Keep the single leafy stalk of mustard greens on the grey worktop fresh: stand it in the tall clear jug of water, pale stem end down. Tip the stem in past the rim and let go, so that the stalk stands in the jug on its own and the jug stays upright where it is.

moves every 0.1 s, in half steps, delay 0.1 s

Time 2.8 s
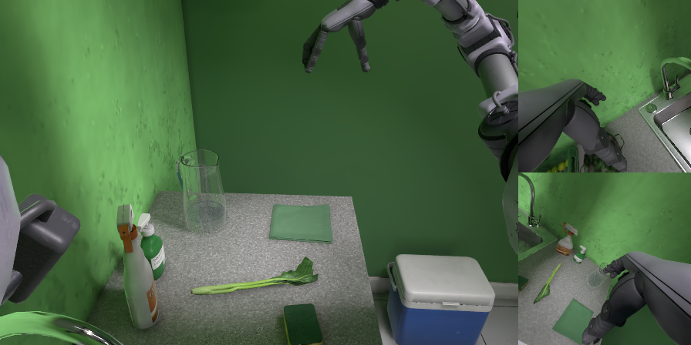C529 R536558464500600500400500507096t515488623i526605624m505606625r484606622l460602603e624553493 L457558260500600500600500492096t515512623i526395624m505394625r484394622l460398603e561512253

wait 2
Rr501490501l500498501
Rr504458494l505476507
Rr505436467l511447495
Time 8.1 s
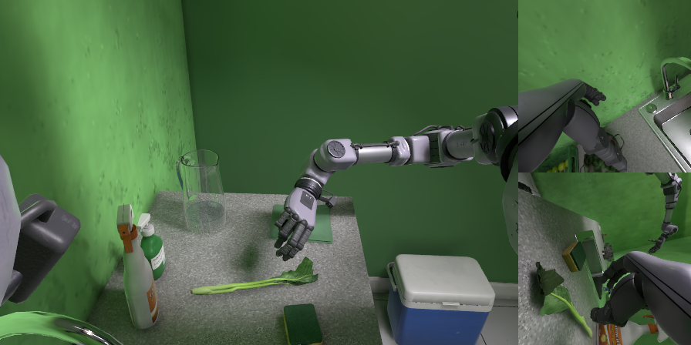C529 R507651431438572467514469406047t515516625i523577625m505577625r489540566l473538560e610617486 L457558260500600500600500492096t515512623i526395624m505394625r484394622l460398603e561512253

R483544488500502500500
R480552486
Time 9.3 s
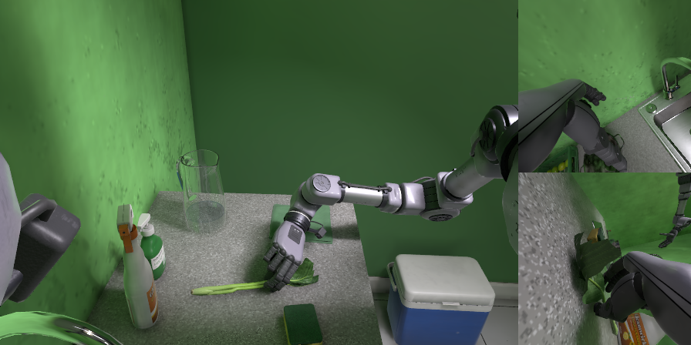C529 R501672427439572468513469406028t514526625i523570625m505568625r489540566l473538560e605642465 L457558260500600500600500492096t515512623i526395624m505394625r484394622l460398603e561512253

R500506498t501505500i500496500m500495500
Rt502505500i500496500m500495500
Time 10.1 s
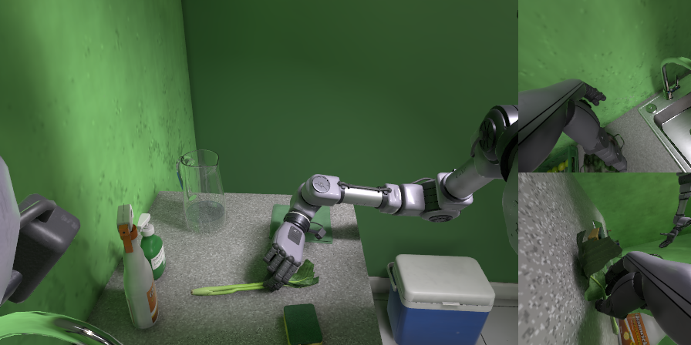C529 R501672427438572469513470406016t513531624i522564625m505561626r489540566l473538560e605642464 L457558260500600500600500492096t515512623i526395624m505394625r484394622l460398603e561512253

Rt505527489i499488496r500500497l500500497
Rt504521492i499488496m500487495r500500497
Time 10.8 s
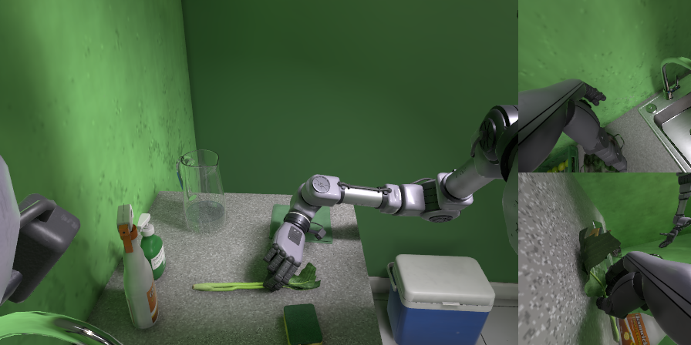C529 R501672427439572468513469406011t513536623i522563625m505560625r489540560l473538554e605642464 L457558260500600500600500492096t515512623i526395624m505394625r484394622l460398603e561512253

R501488504500502498500l500501498
R500474508497504495500t504520492i499489496m500488494r500501498
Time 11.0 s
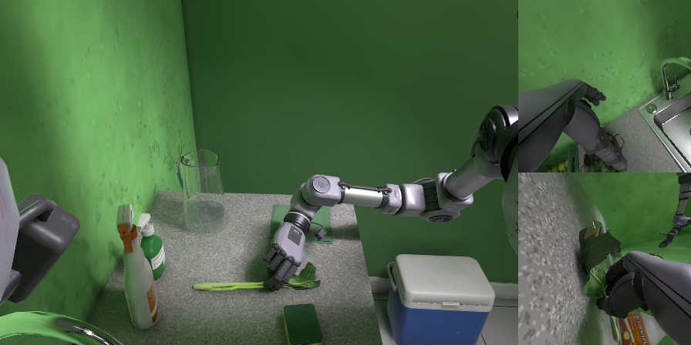C529 R501672427438572469512469406011t513536623i522563625m505560625r488541557l473538553e605642465 L457558260500600500600500492096t515512623i526395624m505394625r484394622l460398603e561512253

R496456511494508491500t504515494i499492497m500491496l500501499
R493442514493510487500t503515495m500492497r500502499
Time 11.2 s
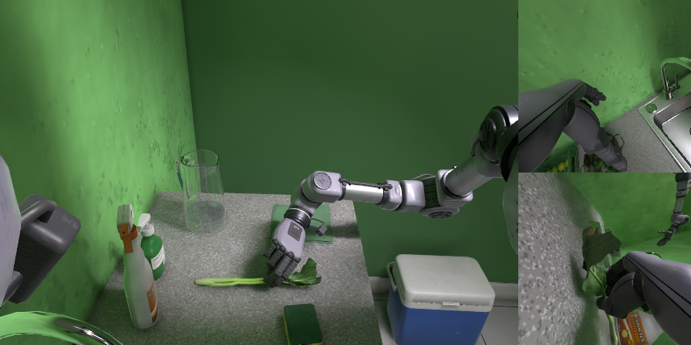C529 R501669428440573469510468406010t514536623i522562625m505559624r488542556l473539552e605641466 L457558260500600500600500492096t515512623i526395624m505394625r484394622l460398603e561512253

R487424515491512481500i499491497r500501500l500501499
R481410515489516480500l500501499
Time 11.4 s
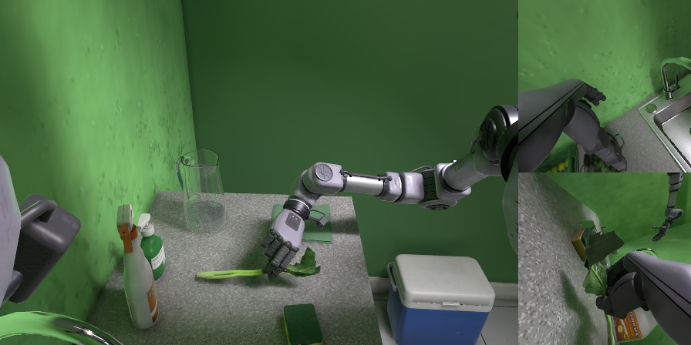C529 R500665429441575469506466406010t515536623i522563625m505559624r488542556l472539551e605637470 L457558260500600500600500492096t515512623i526395624m505394625r484394622l460398603e561512253

R475400514487520480500
R475396514487522479500t501517494i499490497
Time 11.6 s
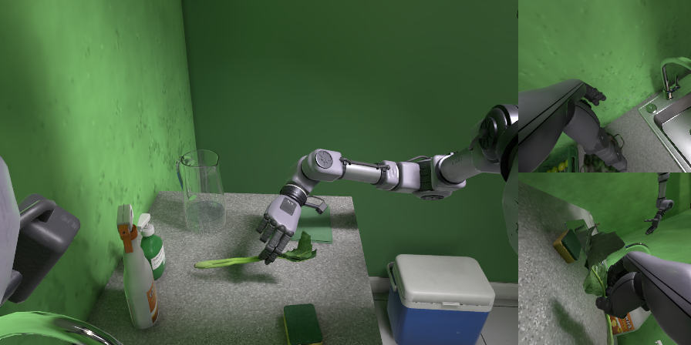C529 R498653431446579470495461408010t515535624i522563625m505558625r488543556l472540551e603633475 L457558260500600500600500492096t515512623i526395624m505394625r484394622l460398603e561512253

R473398515485522481500t501518493m500491496
R471394517485524481500t501517494m500492496
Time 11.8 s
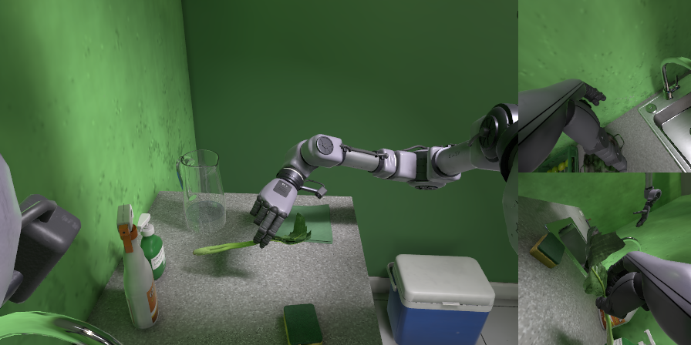C529 R496643432450581470485458411010t514536623i522563625m505558625r488543556l472540550e600628479 L457558260500600500600500492096t515512623i526395624m505394625r484394622l460398603e561512253

R472398519484524483500t501518494m500491496
R472398519484524483500t501516494m500492496
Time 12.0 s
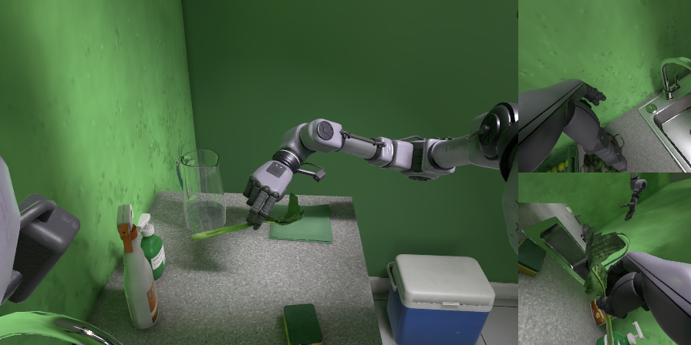C529 R493632434453583470475455414010t514536623i522563625m505558625r488543556l472540550e597623482 L457558260500600500600500492096t515512623i526395624m505394625r484394622l460398603e561512253

R474400519482526486500t502519493i499489497m500490496
R475398523482526486500t503522491i499488496m500489495
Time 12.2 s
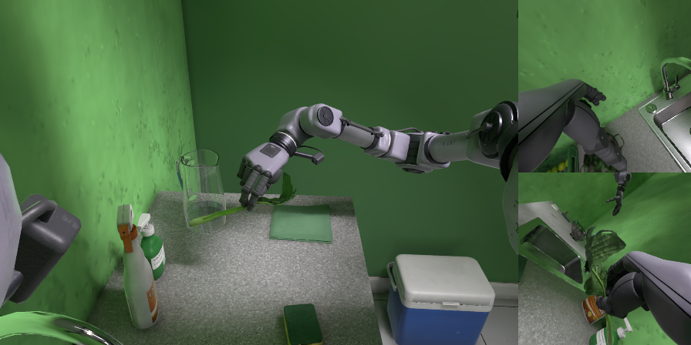C529 R491624436455584469468452418010t513536624i522562625m505559625r488543556l472540550e594619484 L457558260500600500600500492096t515512623i526395624m505394625r484394622l460398603e561512253

R477398526483528488500t502519493i499489497m500490496
R477398532481528488500t502517494i499490497m500491496
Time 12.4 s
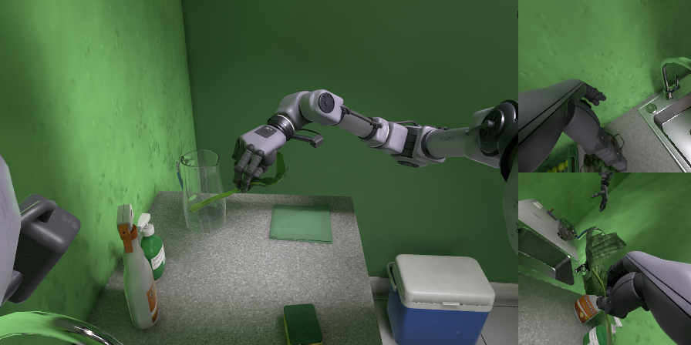C529 R488611438457584468455449427010t514536623i522562625m505558625r488543556l472540550e592615486 L457558260500600500600500492096t515512623i526395624m505394625r484394622l460398603e561512253

R479402534481528488500t502519493i499489496
R481404540479530489500t502522492i499488496m500489495
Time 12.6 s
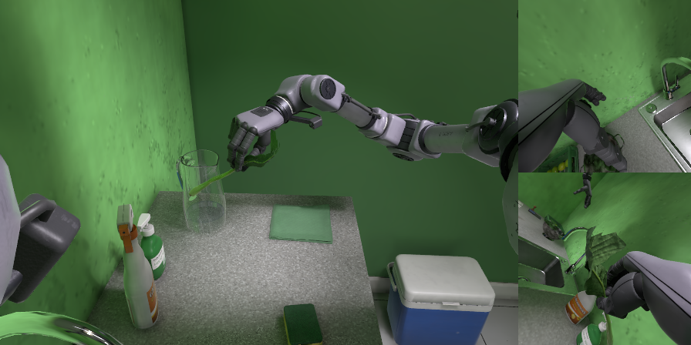C529 R486603441457584467448447433010t513536624i522562625m505558625r488543556l472540550e589611487 L457558260500600500600500492096t515512623i526395624m505394625r484394622l460398603e561512253

R484410545481532488500t502519493i499489496m500491495
R488420552481530488500t502518494i499490497m500491496
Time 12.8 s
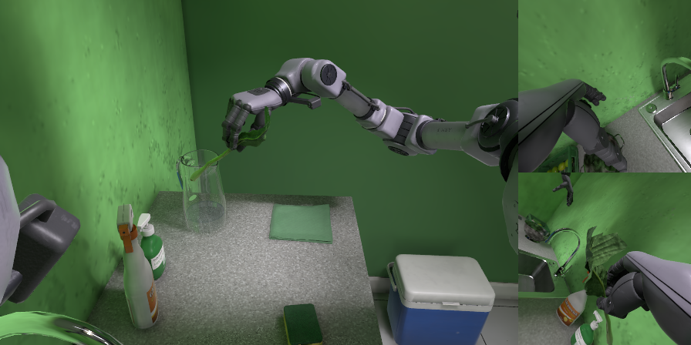C529 R484591446457583465437445445010t513536624i522562625m505558625r488543556l472540550e587608488 L457558260500600500600500492096t515512623i526395624m505394625r484394622l460398603e561512253

R490432560483530490500
R491446564487530489500t502516494i499491497m500492496
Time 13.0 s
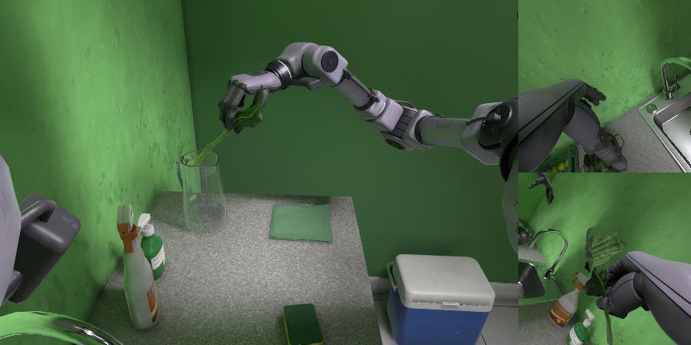C529 R482583451457583464430444456010t513536624i522562625m505558625r488543556l472540550e586604489 L457558260500600500600500492096t515512623i526395624m505394625r484394622l460398603e561512253

R493464563491526488500
R496484559493522487500t503518493i499490496m500491495
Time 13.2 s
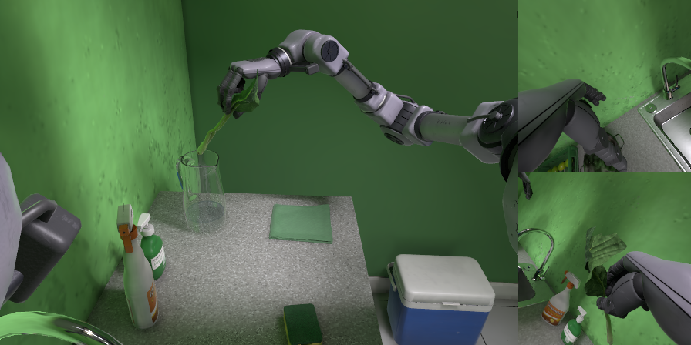C529 R482578458457583465423446466010t513535624i522562625m505558625r488543556l472540550e585601490 L457558260500600500600500492096t515512623i526395624m505394625r484394622l460398603e561512253

R498496550497516488500t502517494i499491497m500492496
R499502537500512492500
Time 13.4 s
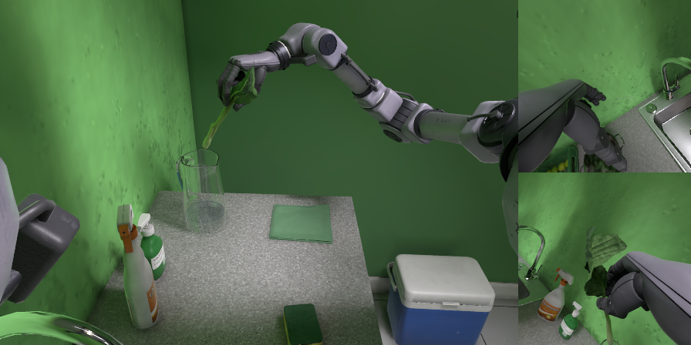C529 R481577463458584466419448471010t513535624i522562625m505558625r488543556l472540550e585600491 L457558260500600500600500492096t515512623i526395624m505394625r484394622l460398603e561512253

R499504521
R500504508500504498500
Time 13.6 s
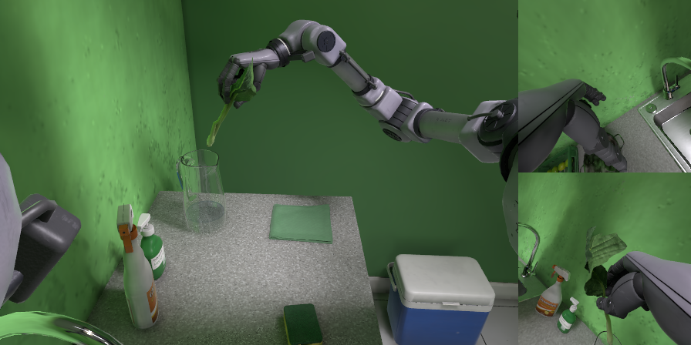C529 R481577467459585468416451476010t513535624i522562625m505558625r488543556l472540550e584599491 L457558260500600500600500492096t515512623i526395624m505394625r484394622l460398603e561512253

hold
hold
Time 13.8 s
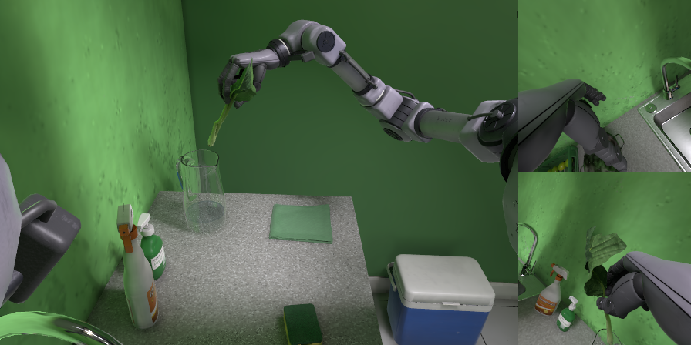C529 R481577468459586468416451477010t513535624i522562625m505558625r488543556l472540550e585599491 L457558260500600500600500492096t515512623i526395624m505394625r484394622l460398603e561512253

R489506507497500497500
R477512514492500494500
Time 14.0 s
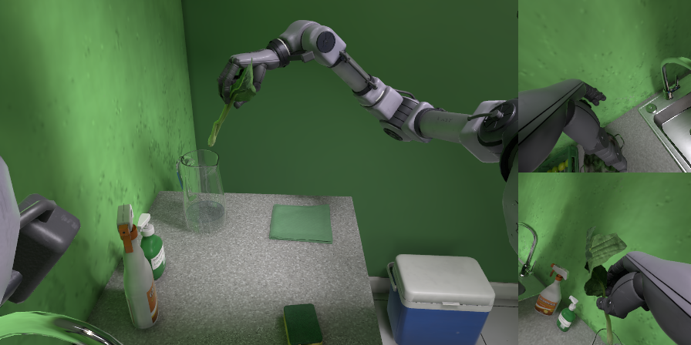C529 R481577468459586468416451477010t513535624i522562625m505558625r488543556l472540550e585599491 L457558260500600500600500492096t515512623i526395624m505394625r484394622l460398603e561512253

R461522518489500490500
R453530519487500487500t502516494
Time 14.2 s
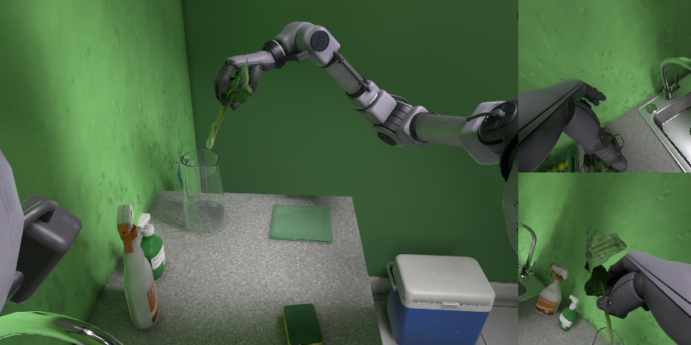C529 R478579470462586465414453478010t513535624i522562625m505558625r488543556l472540550e581601489 L457558260500600500600500492096t515512623i526395624m505394625r484394622l460398603e561512253

R449546529484500483500t502519493i499489497m500490496
R452556540482500484500t503522492i499488496m500489495
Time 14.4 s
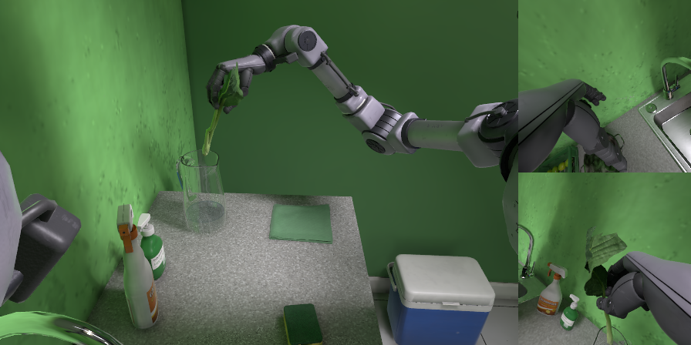C529 R473583472466585460412456481010t513535624i522562625m505558625r488543556l472540550e573604485 L457558260500600500600500492096t515512623i526395624m505394625r484394622l460398603e561512253

R457566545482500484500t503524490i499487495m500488494
R461570544484500485500
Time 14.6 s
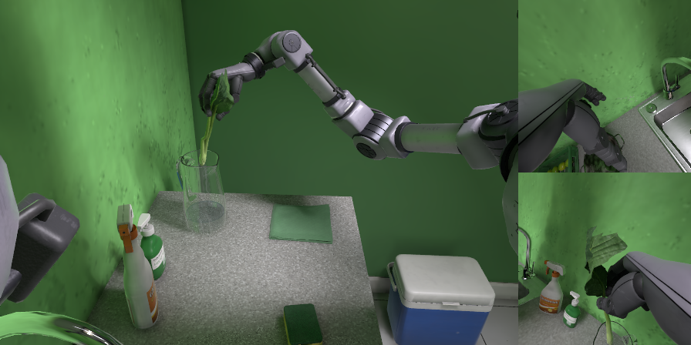C529 R469589476472584454410461483010t513536624i522562625m505558625r488543556l472540550e567606481 L457558260500600500600500492096t515512623i526395624m505394625r484394622l460398603e561512253

R464574539486500485500t504525490i499486495m500487494
R469578534487502487500
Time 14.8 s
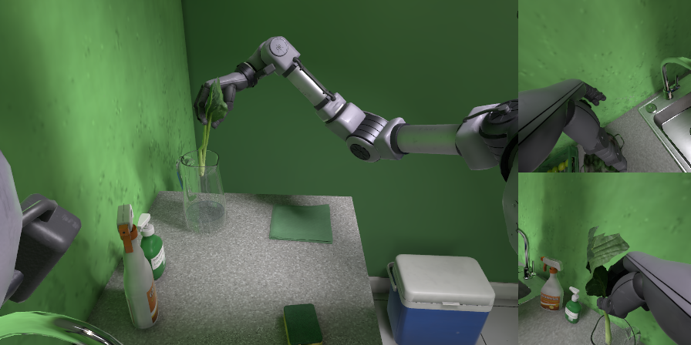C529 R466594479475583450408464485009t513536624i522561625m505558625r488543556l472540550e562606478 L457558260500600500600500492096t515512623i526395624m505394625r484394622l460398603e561512253

R476576528489502490500
R482572521492502492500
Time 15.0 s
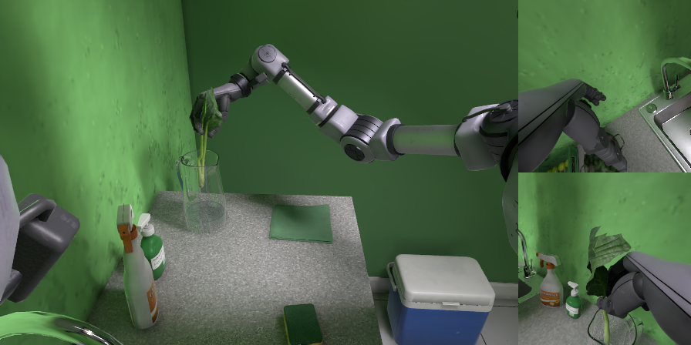C529 R462604483480581445406468487009t513536624i522561625m505558625r488543556l472540550e558605476 L457558260500600500600500492096t515512623i526395624m505394625r484394622l460398603e561512253

R487558515497500495500
R490546511497500497500
